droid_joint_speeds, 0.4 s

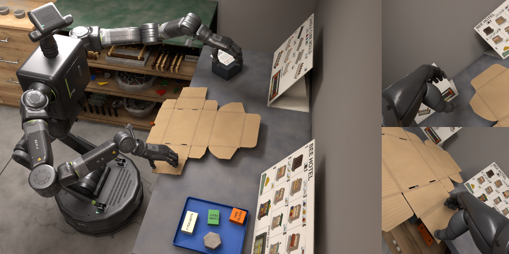R joints 68 59 -67 110 53 -54 28, 541 -228 20, 19 0 -98, 89 42 17, 71, tips 15 3 124, 21 89 125, 4 88 125, -12 90 122, -27 91 108. L joints 93 19 -50 61 42 -70 25, 730 150 275, 37 -4 -93, -92 10 -37, 70, tips 15 -4 125, 21 -89 126, 4 -89 125, -12 -90 122, -27 -91 108. Torso joints 266. Base. Camera 873 -1065 1250, -16 64 -75, 97 23 -2

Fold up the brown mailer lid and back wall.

[-0.40, 0.19, 0.06, 0.35, -1.15, 0.41, 0.65, 0.28, 0.000, 0.004, -0.001, 0.000, 0.000, 0.000, 0.000, 0.000, 0.000, 0.000, 0.000, 0.000, 0.000, 0.000, 0.000, 0.21, -0.59, -0.07, -0.75, -0.16, 0.37, -0.02, 0.27, 0.000, 0.000, 0.000, 0.000, 0.000, 0.000, 0.000, 0.000, 0.000, 0.000, 0.000, 0.000, 0.000, 0.000, 0.000, -0.001, 0.000, 0.000, 0.000]
